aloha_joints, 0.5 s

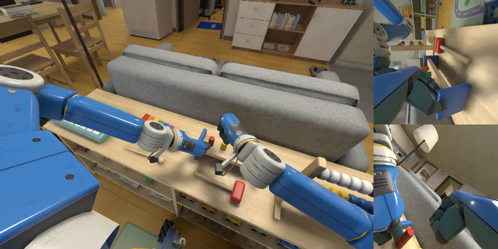R joints 39 36 -56 129 -5 -62 59, 513 57 172, 51 32 -80, 68 42 60, 0, tips 22 43 83, 17 46 124, 6 43 74. L joints 62 76 -91 134 2 -23 17, 482 112 87, 72 -5 -69, 6 100 -1, 16, tips 15 -23 125, 20 -59 127, 4 -51 125. Torso joints 374. Camera 130 29 587, 63 25 -73, 37 -93 0
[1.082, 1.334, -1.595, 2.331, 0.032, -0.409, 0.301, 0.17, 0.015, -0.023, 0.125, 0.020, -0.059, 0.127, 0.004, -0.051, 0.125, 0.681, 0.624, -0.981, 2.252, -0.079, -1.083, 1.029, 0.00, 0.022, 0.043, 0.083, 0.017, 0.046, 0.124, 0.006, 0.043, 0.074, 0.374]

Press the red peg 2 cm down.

[1.087, 1.324, -1.615, 2.313, 0.046, -0.413, 0.293, 0.00, 0.016, -0.038, 0.122, 0.021, -0.046, 0.123, 0.004, -0.047, 0.124, 0.627, 0.563, -1.034, 2.180, -0.187, -1.039, 1.045, 0.00, 0.021, 0.044, 0.081, 0.017, 0.048, 0.124, 0.007, 0.043, 0.074, 0.373]
